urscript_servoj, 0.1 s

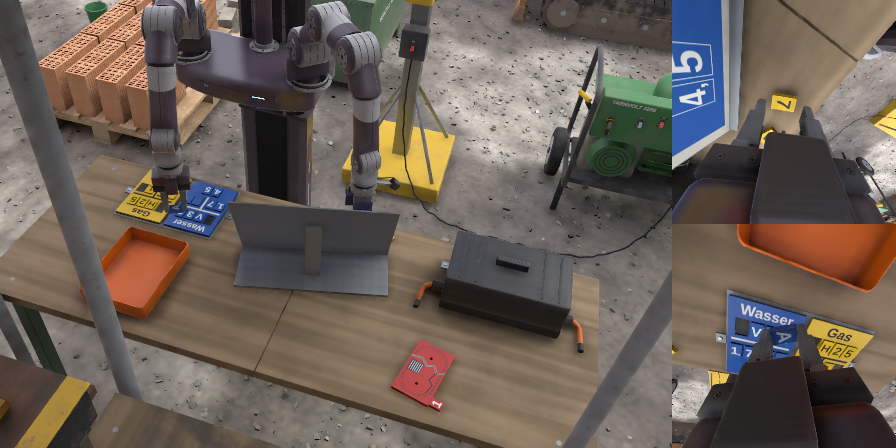R joints -19 49 23 83 -1 26 -8, 465 -47 83, -1 -1 -100, 47 -88 1, 37. L joints 45 43 35 93 0 10 -115, 308 435 44, -1 -1 -100, -94 -34 1, 50. Torso joints 842. Base. Camera 1566 722 1270, -69 -20 -69, -31 95 5
servoj([-0.3397, 0.8494, 0.4029, 1.4434, -0.0155, 0.4524, -0.1362]) # right
rq_move(155) # right
servoj([0.7834, 0.7524, 0.6087, 1.6160, 0.0029, 0.1713, -2.0091]) # left
rq_move(120) # left
set_torso([0.842])
set_base([0.000, 0.000, 0.0000])

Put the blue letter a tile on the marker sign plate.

servoj([-0.4204, 0.8554, 0.4221, 1.4533, -0.0036, 0.4186, -0.4763]) # right
rq_move(185) # right
servoj([0.7829, 0.7521, 0.6089, 1.6163, 0.0025, 0.1706, -2.0081]) # left
set_base([0.000, 0.000, -0.0001])
